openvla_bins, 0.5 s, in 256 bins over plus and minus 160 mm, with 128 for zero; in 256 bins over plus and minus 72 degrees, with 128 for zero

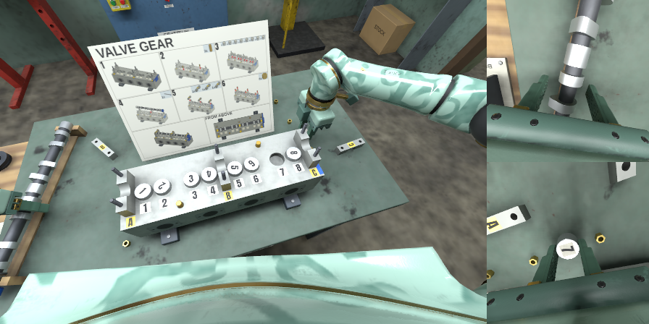R 193 -95 614, 0 49 87, 28 84 -47, 34. L -536 117 488, -1 34 94, 100 -5 3, 62. Base. Head -3 61. Camera 519, 0 -49 -87

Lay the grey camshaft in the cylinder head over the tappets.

128 128 128 128 128 128 55 128 128 128 128 128 128 47 128 128 128 128 128
